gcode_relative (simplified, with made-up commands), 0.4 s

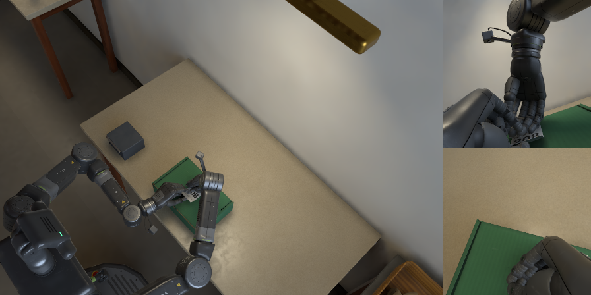R 574 34 110, -51 50 -70, 81 3 -58, 0, tips 14 41 123, 21 51 125, 4 50 125, -11 46 120, -24 65 108. L 535 7 105, 75 -25 -62, -66 -16 -73, 6, tips 15 -31 124, 16 -61 126, 6 -44 70, -10 -41 64, -22 -39 58. Base. Camera 169 -504 1568, 36 35 -86, 75 -65 6

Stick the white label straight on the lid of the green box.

T1 G91 G1 X0.6 Y-0.2 Z-0.6
T1 M100 (little) -0.3 -3.1 -0.5
T2 G91 G1 X-12.6 Y-0.1 Z3.4 A0.0 B0.0 C0.0 S8.5
T2 M100 (thumb) -0.7 -0.9 1.4
T2 M100 (middle) 0.1 0.2 2.6
T2 M100 (ring) 0.0 1.0 1.3
